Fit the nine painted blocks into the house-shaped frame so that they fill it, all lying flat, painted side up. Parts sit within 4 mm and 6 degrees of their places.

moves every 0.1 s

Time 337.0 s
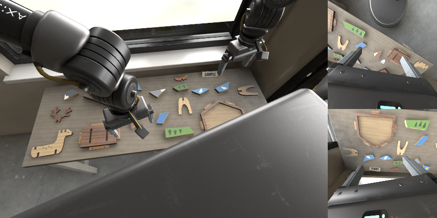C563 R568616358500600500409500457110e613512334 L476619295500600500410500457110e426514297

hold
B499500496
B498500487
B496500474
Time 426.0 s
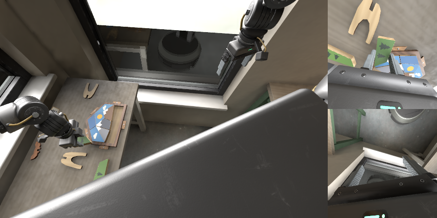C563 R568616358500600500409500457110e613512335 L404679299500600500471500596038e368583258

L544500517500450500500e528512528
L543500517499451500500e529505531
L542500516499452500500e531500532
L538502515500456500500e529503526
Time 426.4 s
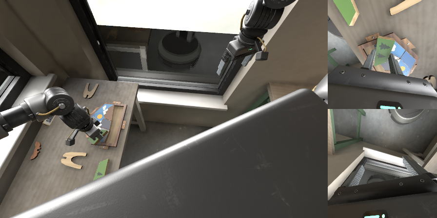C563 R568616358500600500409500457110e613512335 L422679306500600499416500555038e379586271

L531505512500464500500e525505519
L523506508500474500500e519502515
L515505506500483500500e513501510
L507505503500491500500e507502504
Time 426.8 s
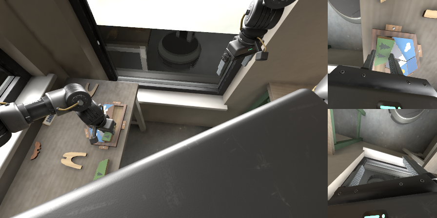C563 R568616358500600500409500457110e613512334 L432681311500600500402500517038e388587278

L502505500
L500504500
hold
hold
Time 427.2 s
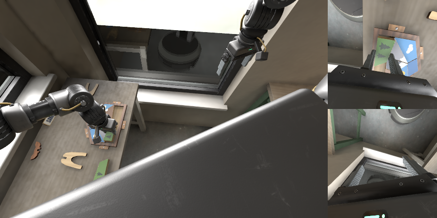C563 R568616358500600500409500457110e613512335 L433683311500600499401500515038e389588278

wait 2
L500500499501499500500
hold
L500503499
L500505500
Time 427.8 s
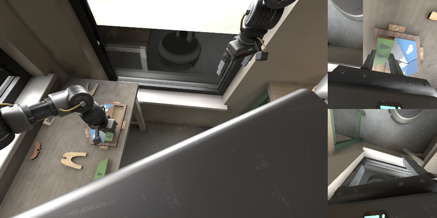C563 R568616358500600500409500457110e613512335 L433683311500600500401500514038e389589278

L499506500
L498506501
L498506500
L499506500
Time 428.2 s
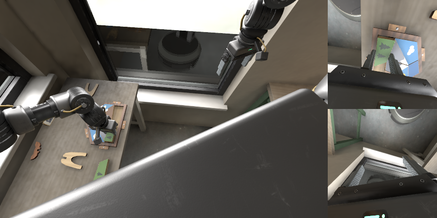C563 R568616358500600500409500457110e613512335 L432686311500600500401500514038e389590277

L500505500
L501504499
L501503498
L501503498
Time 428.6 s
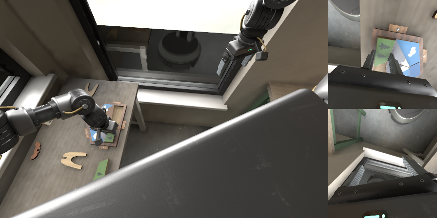C563 R568616358500600500409500457110e613512335 L432688311500600500401500514038e390591277

L501502498
hold
hold
L500500499499500500510
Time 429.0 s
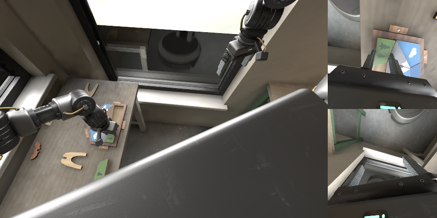C563 R568616358500600500409500457110e613512335 L433688310500600500401500514038e390592277

L500500499499500500509
L500500499500500500500
hold
L500500500
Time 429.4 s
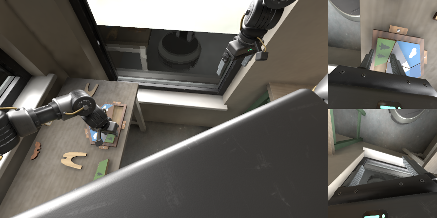C563 R568616358500600500409500457110e613512335 L433688310500600500401500514047e390592277

hold
hold
L500491500
L500483498500500500518
L498485491
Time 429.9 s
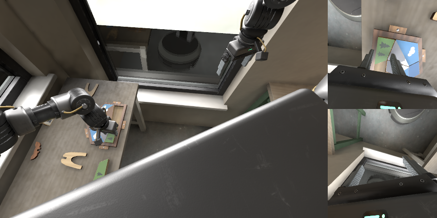C563 R568616358500600500409500457110e613512334 L433685310500600500401500514047e389590277

L497494481
L496499468500499500500
L494500457e479503480
L493500448500498500500e477504476
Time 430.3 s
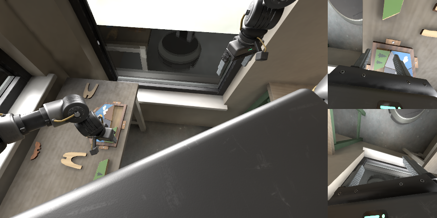C563 R568616358500600500409500457110e613512334 L432683298500600500401500513065e382591271

L493500444e477505473
L493500443499498500500
L492500445
L493500450499499500500
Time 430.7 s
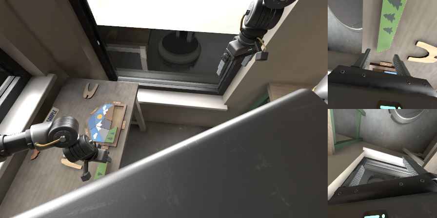C563 R568616358500600500409500457110e613512335 L429683275500600500401500511065e374593259

L495499459500499500500
L497500471
L498500481
L499503491
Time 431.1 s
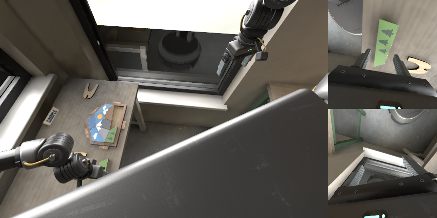C563 R568616358500600500409500457110e613512335 L428683262500600500400500510065e370596252

L499505497
hold
hold
L500500500
hold
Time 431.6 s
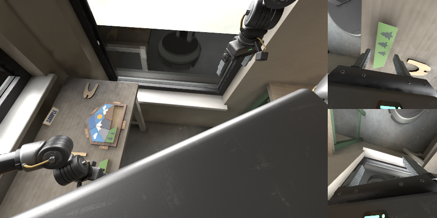C563 R568616358500600500409500457110e613512335 L428685261500600500400500510065e370596250

hold
L501505499500499500500
L501511498
L501512498
L500510500
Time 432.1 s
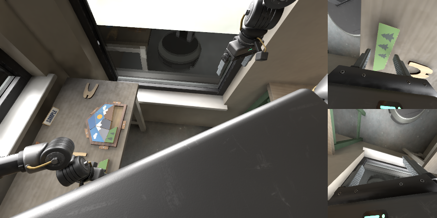C563 R568616358500600500409500457110e613512335 L428688261500600500400500509065e371598249

L500507500
L500504500
hold
hold
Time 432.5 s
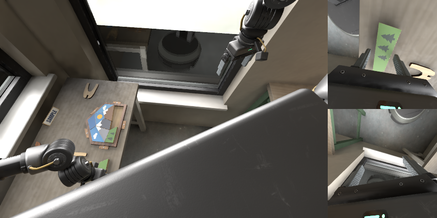C563 R568616358500600500409500457110e613512335 L428690261500600500400500509065e371600248

L500500500500500499469
hold
hold
hold
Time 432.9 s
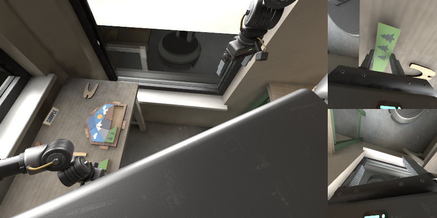C563 R568616358500600500409500457110e613512335 L428690261500600500400500509044e371599247

hold
hold
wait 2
L500488500e499492509
L500475501500501500500e498484516
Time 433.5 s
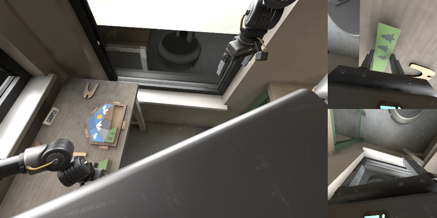C563 R568616358500600500409500457110e613512335 L428688260501600500400501509043e371598248

L500471507500507501500e500477525
L502476513499516501500e503475530
L503485522500527500500e506479527
L503494530500535500500
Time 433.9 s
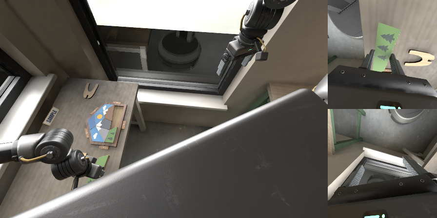C563 R568616358500600500409500457110e613512335 L428679264500600500403500524043e371589259

L503499536500541500500
L504500539500545500500
L504500540500547500500
L505500540501547500500e514487523
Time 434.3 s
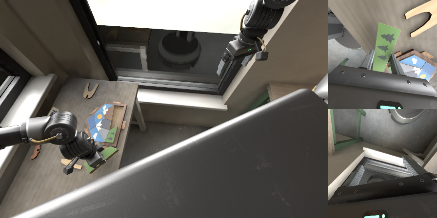C563 R568616358500600500409500457110e613512335 L430679281500600499440501580043e376585267

L505500539501547500500e515486523
L504499539501547500500e517486523
L504499539500547500500e516491519
L504499540500547500500
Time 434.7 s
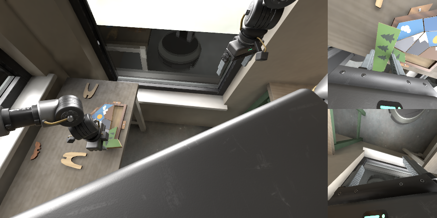C563 R568616358500600500409500457110e613512335 L431679298500600500503500600043e382580277

L504500539501547500500
L504499540501547500500
L504499539501547500500
L505499540501547500500
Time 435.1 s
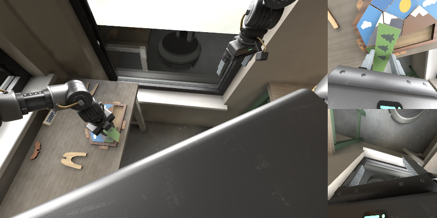C563 R568616358500600500409500457110e613512335 L432679314500600500564500577043e390576285

L504500539500548500500e530486522
L504500538500546500500e532485521
L504501535501541500500
L503503529501535500500
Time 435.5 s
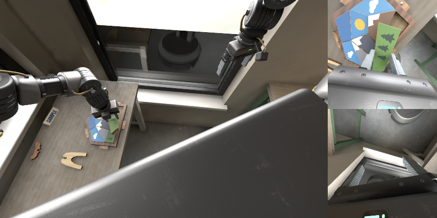C563 R568617358500600500409500457110e613512335 L434679329500600499597500524043e403571293

L501503520501525500500
L501503513501516500500
L500504506500508500500
L501505501500503500500
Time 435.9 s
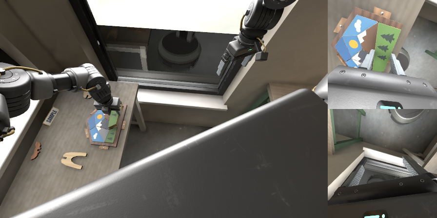C563 R568617358500600500409500457110e613512335 L434681336500600500600500498043e409571296

hold
L500501499
L499500500
hold
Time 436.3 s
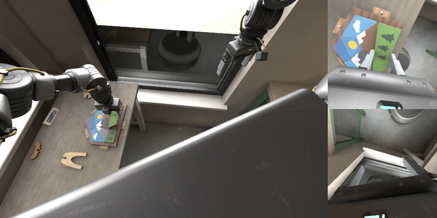C563 R568617358500600500409500457110e613512335 L434682336500600500600500497043e409572296

hold
hold
L500501500
L499503501
L499506501
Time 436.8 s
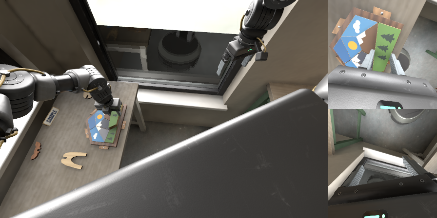C563 R568617358500600500409500457110e613512335 L434683336500600500600500497043e410572296

L499508500
L499508498
L498507498
L499507499
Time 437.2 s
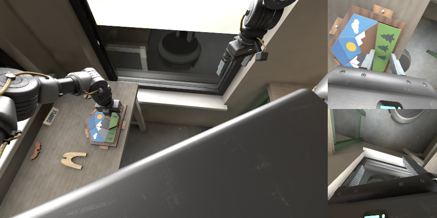C563 R568617358500600500409500457110e613512335 L433686336500600500600500497043e410575296

L500507499
L501506500500499500500e501509498
L501504501e500509497
L500503501
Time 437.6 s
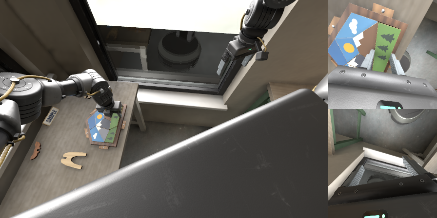C563 R568616358500600500409500457110e613512334 L434688336500600500600500498043e411578295

L500502500
hold
hold
L501501500500500500510
L501501500500500500509
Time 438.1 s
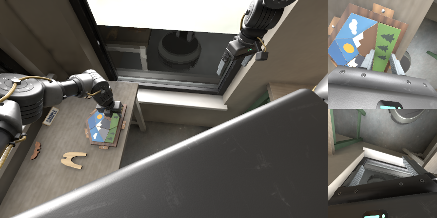C563 R568616358500600500409500457110e613512335 L434688336500600500600500498043e412579295

hold
hold
hold
hold
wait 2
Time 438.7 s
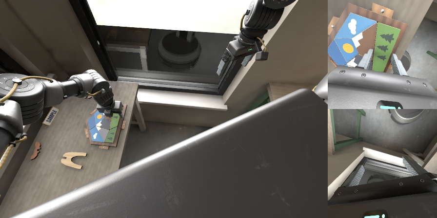C563 R568616358500600500409500457110e613512335 L434688336500600500600500498052e412579295

L499491500
L499481500500500500540
L499476500500500499540
L500477499500500499540
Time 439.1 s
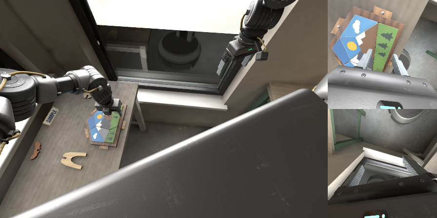C563 R568616358500600500409500457110e613512334 L434683336500600500600500498063e409574295

L500470500500500500540
L501463500500500500532
L500464500
L500472499
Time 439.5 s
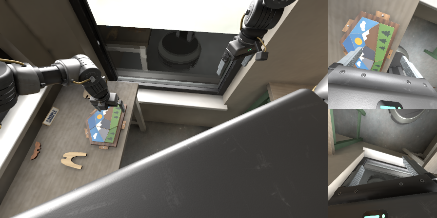C563 R568616358500600500409500457110e613512334 L434669336500600501600500498110e403564295

L500484500
L499494500
hold
hold
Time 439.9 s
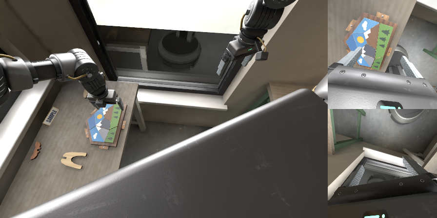C563 R568616358500600500409500457110e613512335 L434665336500600500600500498110e402561296

hold
hold
hold
hold
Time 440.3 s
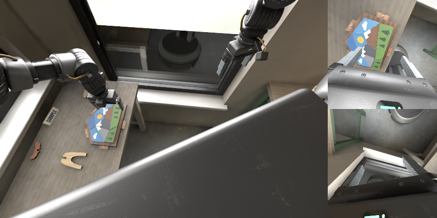C563 R568616358500600500409500457110e613512335 L434665336500600500600500498110e402562296

hold
hold
hold
hold
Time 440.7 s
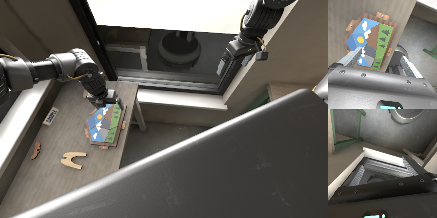C563 R568616358500600500409500457110e613512334 L434665336500600500600500498110e403562295

done
